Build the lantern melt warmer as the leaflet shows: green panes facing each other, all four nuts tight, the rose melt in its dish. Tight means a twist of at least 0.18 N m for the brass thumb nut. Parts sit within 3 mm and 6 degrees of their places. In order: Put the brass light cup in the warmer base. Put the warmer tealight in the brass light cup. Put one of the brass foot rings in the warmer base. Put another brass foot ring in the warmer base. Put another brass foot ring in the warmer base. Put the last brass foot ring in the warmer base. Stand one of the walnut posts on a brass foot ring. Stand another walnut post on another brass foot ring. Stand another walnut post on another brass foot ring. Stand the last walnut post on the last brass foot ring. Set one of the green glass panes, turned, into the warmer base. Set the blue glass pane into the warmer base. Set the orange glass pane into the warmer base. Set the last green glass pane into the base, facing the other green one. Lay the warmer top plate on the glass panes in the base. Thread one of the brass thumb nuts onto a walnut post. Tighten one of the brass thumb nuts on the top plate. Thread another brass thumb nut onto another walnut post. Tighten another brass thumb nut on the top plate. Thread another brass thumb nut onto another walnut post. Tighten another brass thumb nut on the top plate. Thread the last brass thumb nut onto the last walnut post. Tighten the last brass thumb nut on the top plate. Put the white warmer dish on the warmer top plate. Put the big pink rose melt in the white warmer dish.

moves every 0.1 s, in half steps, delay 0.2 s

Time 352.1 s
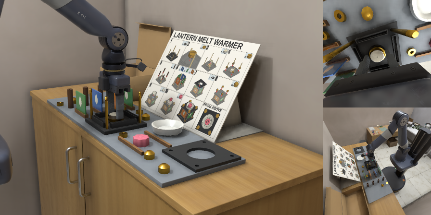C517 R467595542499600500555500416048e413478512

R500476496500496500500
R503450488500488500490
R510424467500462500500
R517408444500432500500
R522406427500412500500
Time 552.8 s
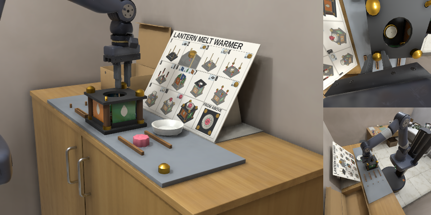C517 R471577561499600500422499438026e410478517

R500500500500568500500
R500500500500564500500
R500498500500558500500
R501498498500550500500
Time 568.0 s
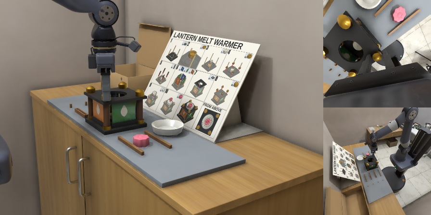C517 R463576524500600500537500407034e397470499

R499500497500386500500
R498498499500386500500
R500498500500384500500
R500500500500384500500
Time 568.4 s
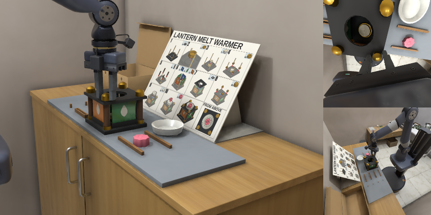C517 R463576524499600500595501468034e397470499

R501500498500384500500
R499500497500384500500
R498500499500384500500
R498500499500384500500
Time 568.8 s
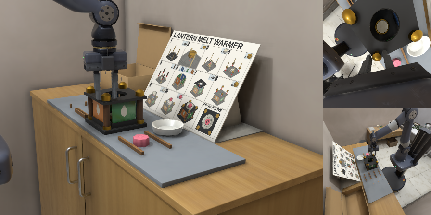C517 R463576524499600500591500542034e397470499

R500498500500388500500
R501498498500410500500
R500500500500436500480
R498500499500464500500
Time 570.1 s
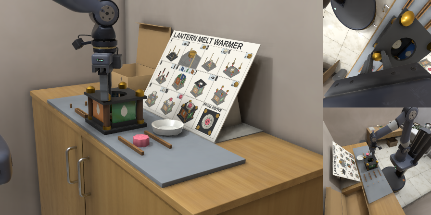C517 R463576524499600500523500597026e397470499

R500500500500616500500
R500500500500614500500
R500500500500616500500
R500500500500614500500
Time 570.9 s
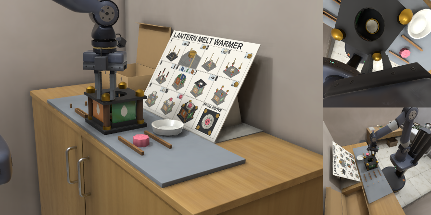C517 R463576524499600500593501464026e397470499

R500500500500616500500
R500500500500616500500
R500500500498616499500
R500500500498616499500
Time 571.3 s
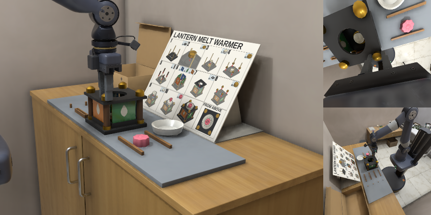C517 R463576524499600500533501406026e397470499

R500500500500614500500
R500500500501616498500
R500500500501616498500
R500500500500616500500
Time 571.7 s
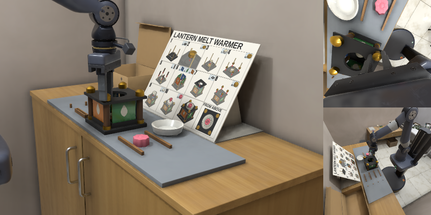C517 R463576524499600500460499409026e397470499

R500500500500616500500
R500500500500614500500
R500500500500616500500
R500500500501616498500
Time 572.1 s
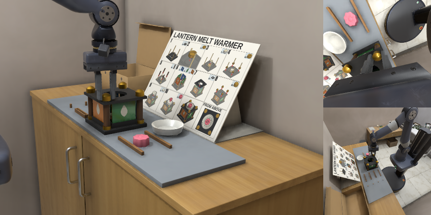C517 R463576524499600500404499471026e397470499

R500500500501612498500
R500498500500592500500
R500498500500566500515
R500498500500536500508
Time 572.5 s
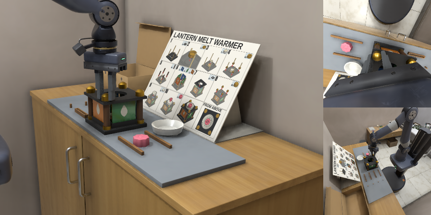C517 R463576524499600500421499561026e397470499

hold
hold
R498500499500496500500
R499500497500476500500
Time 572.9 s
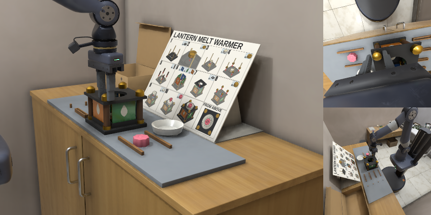C517 R463576524499600500436499577034e397470499

R501500498500450500500
R501500498500420500500
R498500499500396500500
R498500499500388500500
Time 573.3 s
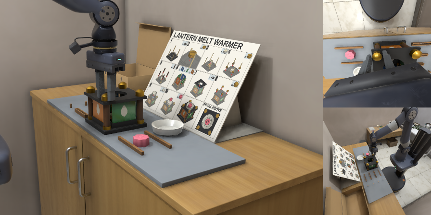C517 R463576524499600500423499564034e397470499

R500498500500384500500
R500498500500386500500
R499500497500384500500
R499500497500386500500
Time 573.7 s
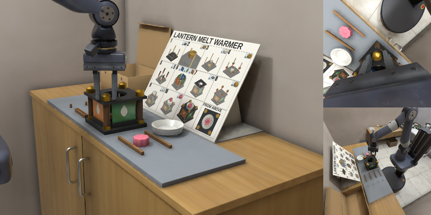C517 R463576524499600500401499489034e397470499

R501500498499384502500
R500498500499384502500
R500500500500384500500
R498500499500384500500
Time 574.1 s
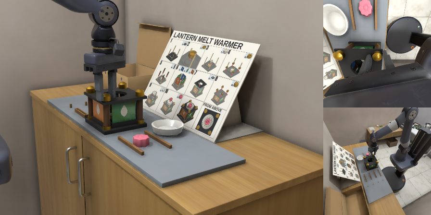C517 R463576524499600500454499411034e397470499

R499500497500384500500
R501498498500386500500
R500498500499386502500
R500500500499384502500
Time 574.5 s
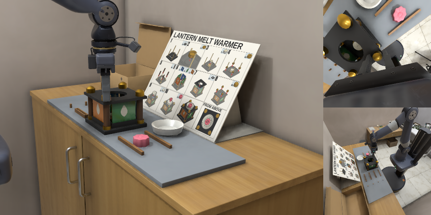C517 R463576524500600500537500407034e397470499

R498500499500384500500
R499500497500386500500
R498498499500386500500
R500500500500386500500
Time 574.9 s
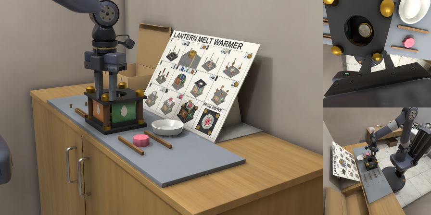C517 R463576524499600500591501459034e397470499

R500500500500384500500
R501500498500384500500
R501498498500384500500
R498498499500384500500
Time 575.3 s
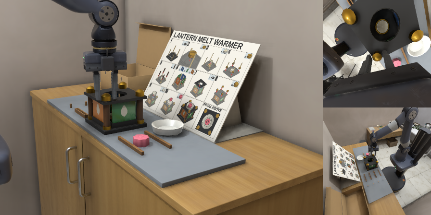C517 R463576524499600500586500552034e397470499

R498500499500390500500
R498500499500408500500
R501500498500434500480
R501498498500464500500
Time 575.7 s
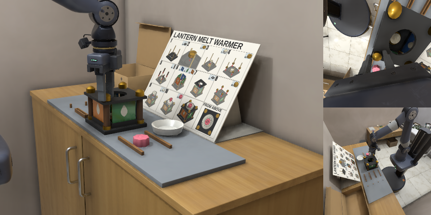C517 R463576524499600500528500596034e397470499

hold
hold
hold
hold
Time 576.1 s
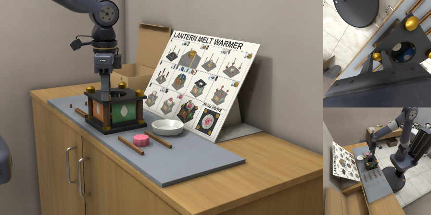C517 R463576524499600500497500600026e397470499

hold
hold
R500498500
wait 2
R500498500500524500500
R500498500500552500500
R500498500500582500500
R500498500500602500500
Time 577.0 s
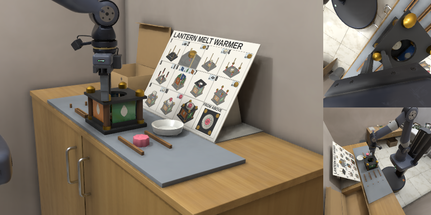C517 R463576524499600500516500599026e397470499

R500498500500612500500
R500498500500616500500
R500498500500618500500
R500498500500614500500
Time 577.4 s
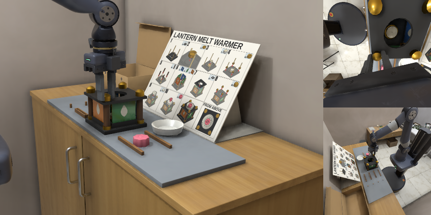C517 R463576524499600500576501565026e397470499

R500498500500616500500
R500498500500616500500
R500498500500616500500
R500498500500616500500
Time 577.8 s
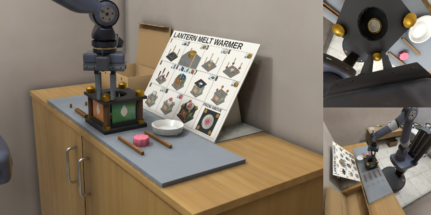C517 R463577524499600500597501475026e397470499

R502498501500616500500
R502498501500614500500
R502498501498616499500
R502498501499614497500
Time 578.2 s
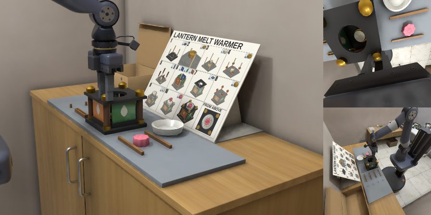C517 R463577524499600500543501410026e397470499

R502498501501616498500
R500498500501614498500
R500498500501614498500
R500498500500616500500
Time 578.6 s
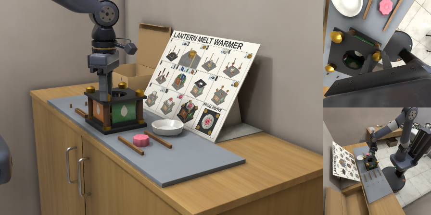C517 R463577524499600500460499408026e397470499

R500498500500616500500
R500498500501616498500
R500498500501616498500
R500498500500614500500
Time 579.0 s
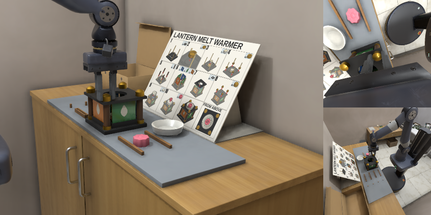C517 R463577524499600500404499472026e397470499

R500498500500616500500
R500498500500612500500
R500498500501592498500
R500498500501566498515
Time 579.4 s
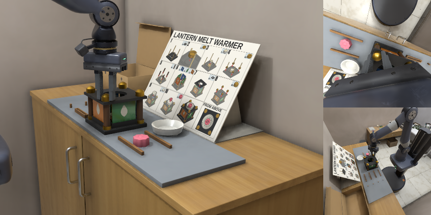C517 R463577524499600500416499554026e398470499

R500498500500536500508
R500498500
hold
R498500499500496500500
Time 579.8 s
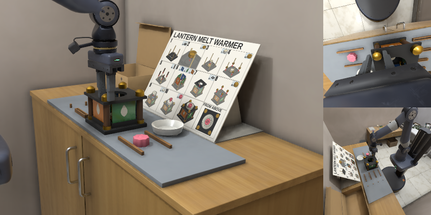C517 R463576524499600500436499577034e398470499

R498500499500476500500
R499500497500452500500
R501498498500424500500
R500498500500400500500
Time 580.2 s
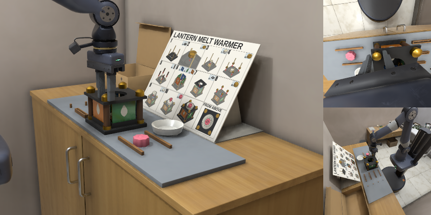C517 R463577524499600500427499569034e398470499

R500500500500390500500
R499500497500388500500
R499500497500390500500
R498498499500388500500
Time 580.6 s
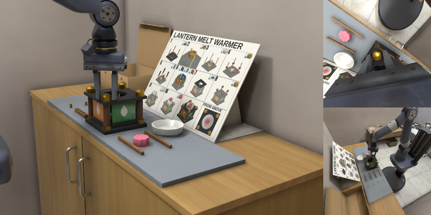C517 R463577524499600500400499491034e397470499

R500500500500388500500
R501500498500388500500
R501500498499390502500
R498498499499388502500
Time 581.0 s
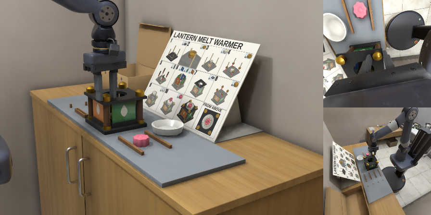C517 R463577524500600500432500427034e397470499

R498498499500388500500
R498500499500388500500
R501500498500388500500
R501500498500390500500
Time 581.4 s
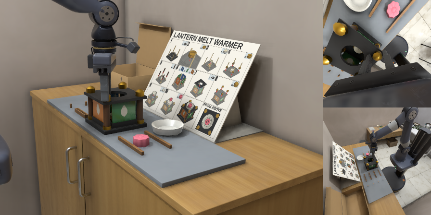C517 R463576524500600500509500400034e397470499

R500498500500388500500
R500498500499388502500
R500500500499390502500
R499500497500394500500
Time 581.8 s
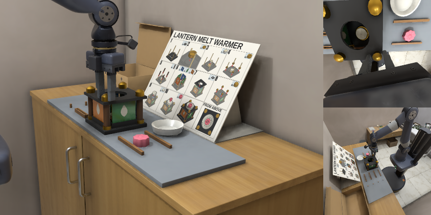C517 R463576524500600500580500440034e397470499

R499500497500412500500
R498498499500434500480
R500500500500466500500
hold
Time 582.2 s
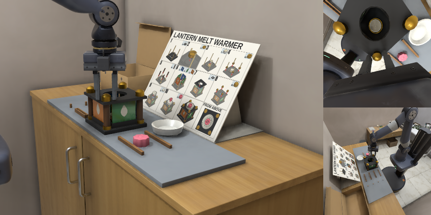C517 R463576524499600500599501512034e397470499

R501500498500498500500
hold
hold
R501500498500524500500
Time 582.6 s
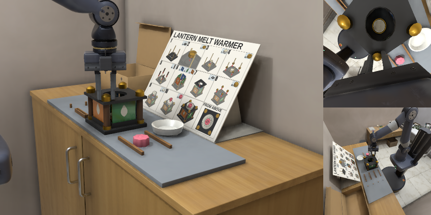C517 R463576524499600500599501517026e397470499

R501500498500550500500
R501500498500574500500
R501500498501594498500
R501500498501606498500
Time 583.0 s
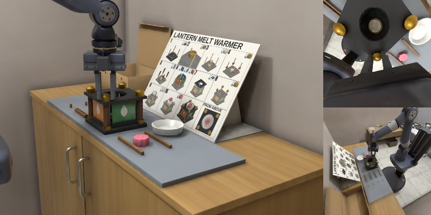C517 R463576524499600500600501493026e397470499

R500500500500608500500
R498500499500606500500
R498500499500606500500
R498500499500606500500
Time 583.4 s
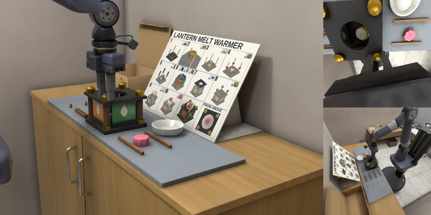C517 R463576524499600500558501418026e397470499

R498500499500606500500
R498500499500608500500
R498500499500604500500
R497500501500598500500
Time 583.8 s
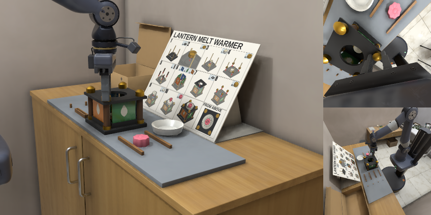C517 R463577524499600500482500402026e397470499

R499500502500592500500
R499500502500578500500
R499500502500562500500
R500500500500538500500
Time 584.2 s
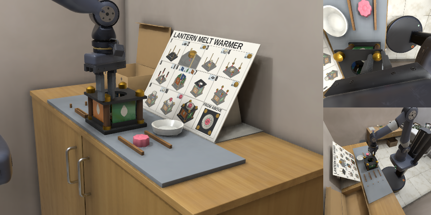C517 R463577523499600500429499429027e397470499

hold
hold
R500500500501532498500
R500500500501564498500
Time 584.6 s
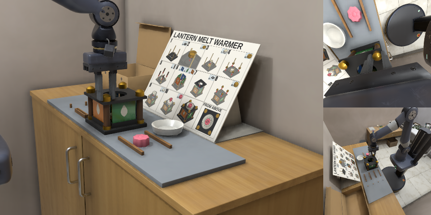C517 R463577524499600500415499447026e398470499

R500500500500574500500
R500500500500570500500
R500498500500566500500
R501498498500564500500
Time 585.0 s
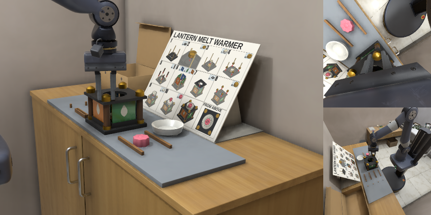C517 R463577524499600500400499493026e397470499

R501500498500558500500
R500500500500550500500
R500500500500530500500
hold
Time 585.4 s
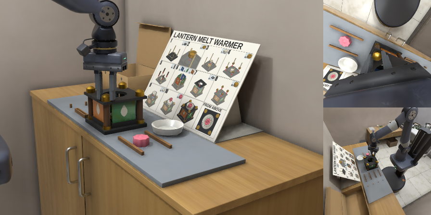C517 R463577524499600500406499535026e398470499

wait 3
R499500497
hold
hold
R499500497500500500515
R499500497500500500514
hold
